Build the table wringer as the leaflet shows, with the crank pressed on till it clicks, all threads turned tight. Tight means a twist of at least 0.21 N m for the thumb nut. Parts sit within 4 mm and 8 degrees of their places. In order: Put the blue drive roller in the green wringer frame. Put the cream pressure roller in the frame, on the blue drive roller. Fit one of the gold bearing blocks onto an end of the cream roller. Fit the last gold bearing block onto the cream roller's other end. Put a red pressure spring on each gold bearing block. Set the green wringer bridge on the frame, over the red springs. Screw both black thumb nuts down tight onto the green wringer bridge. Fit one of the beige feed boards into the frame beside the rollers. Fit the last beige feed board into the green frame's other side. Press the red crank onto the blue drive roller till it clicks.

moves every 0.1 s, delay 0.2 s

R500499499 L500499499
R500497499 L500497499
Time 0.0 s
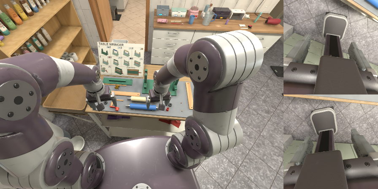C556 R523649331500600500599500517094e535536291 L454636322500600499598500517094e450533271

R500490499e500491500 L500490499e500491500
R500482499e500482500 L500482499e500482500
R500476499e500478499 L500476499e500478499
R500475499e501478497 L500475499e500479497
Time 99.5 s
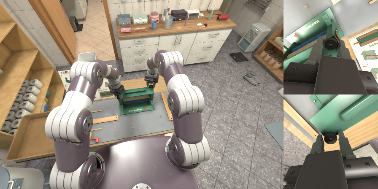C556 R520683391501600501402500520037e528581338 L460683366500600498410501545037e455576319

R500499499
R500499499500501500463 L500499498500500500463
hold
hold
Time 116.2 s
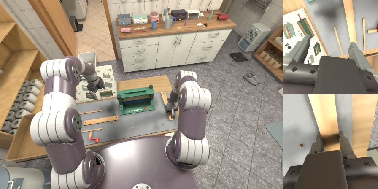C556 R560732356509600501598491516039e552608340 L428674367500600500468500405094e437570316

R462471489501519502500
R454469487501523503500
R460474488500521504500
R470480490500516504500
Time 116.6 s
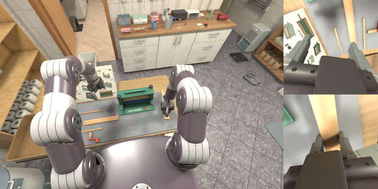C556 R548720354507600501599493493039e545597338 L428674367500600500468500405094e437570316

R474484492500513505500
R474484492500513505500
R470480490500516503500
R464475489500520501500
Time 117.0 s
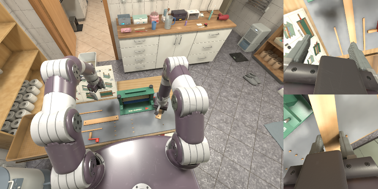C556 R534711351501600500595499469039e535586339 L428674367500600500468500405094e437570316

R457472487501522501500
R451471486501525501500
R446473490502528502500
R442481499504530504500
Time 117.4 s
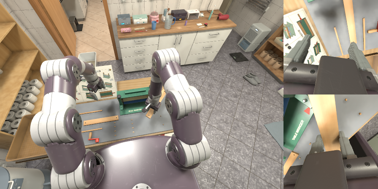C556 R518700347500600501581501441039e523575335 L429674367500600500468500405094e437570316

R444491505505528505500
R457500509505521505500
R469505510505515503500
R474507510505513502500
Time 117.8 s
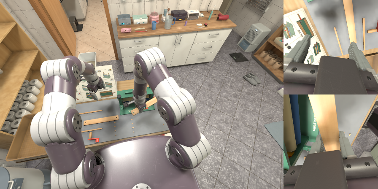C556 R495694348497600507550508414039e508569327 L429674367500600500468500405094e438570316

R475507510506513502500
R471510513507515502500
R467513517507516502500e480524497 Le500502501
R475514517505512502500e483522504
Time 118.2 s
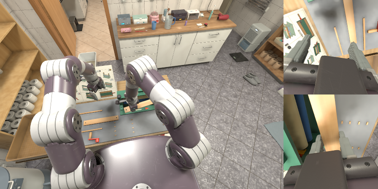C556 R483698353496599515530516406039e501575323 L429674367500600500468500405094e438570316

R487514514e493519506
R497508508501502501500e499512503 Le500501500
R501501502
R502499499
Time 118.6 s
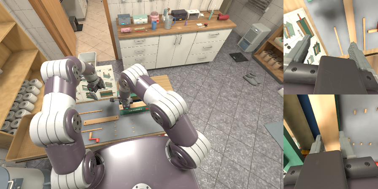C556 R474704359497598521517521404039e496584323 L429673367500600500468500405094e438570316

hold
hold
R500501502499499499500
R500502505497499499500
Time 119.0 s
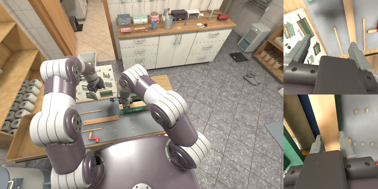C556 R473704360496598521516522404039e495585324 L429673367500600500468500405094e438570316

R500503504497499500500
R500504502
R501504501500500500500
R501503499
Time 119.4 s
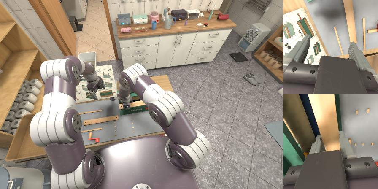C556 R473705361497598518517518403039e495586326 L429673367500600500468500405094e438570316

R501503498
R501504499
hold
hold
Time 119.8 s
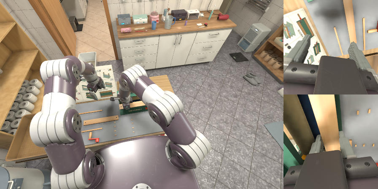C556 R473707362497598518517518403039e494588327 L429673367500600500468500405094e438570316

hold
R501499498500499500500
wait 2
R501499498500499500510
R501499498500499500505
hold
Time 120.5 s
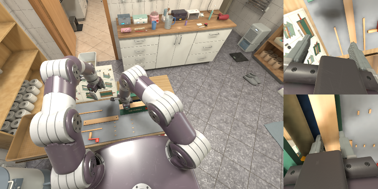C556 R473708362497598517517518403039e494589327 L429673367500600500468500405094e438570316

R501492498
R502485495
R502482494
R502482494
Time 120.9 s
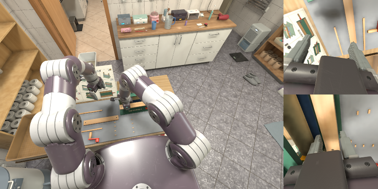C556 R473707362497598518517518403044e495588326 L429673367500600500468500405094e438570316

R502488495
hold
hold
hold
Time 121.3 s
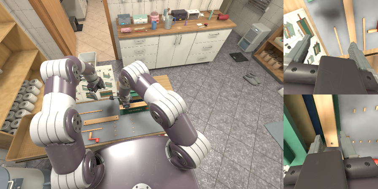C556 R474700360497598518517518403044e496581324 L429673367500600500468500405094e438570316

hold
hold
hold
R502499498
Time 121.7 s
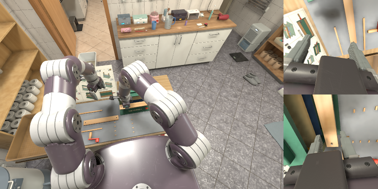C556 R474700360497598517517518403044e496582324 L429673367500600500468500405094e438570316

hold
hold
hold
R504497493499495500500
R508494486498489499505
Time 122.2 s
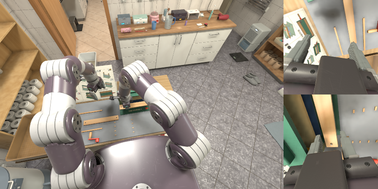C556 R474700359497598517517518403044e496581324 L429673367500600500468500405094e438570316

R513489480497481499500
R519485477496473498506
R525479482496468497500
R529474490496465496503
